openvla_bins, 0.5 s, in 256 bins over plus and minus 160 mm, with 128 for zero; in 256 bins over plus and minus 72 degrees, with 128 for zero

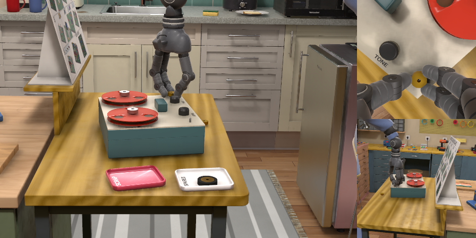R -17 -83 1686, -1 96 29, -79 -19 58, 14, tips 0 -19 176, 15 18 178, -15 18 178. Base. Camera 512, 2 -96 -29

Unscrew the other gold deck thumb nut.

126 127 128 126 183 145 36 128 125 128 128 131 128 128 131 128 128 128 128
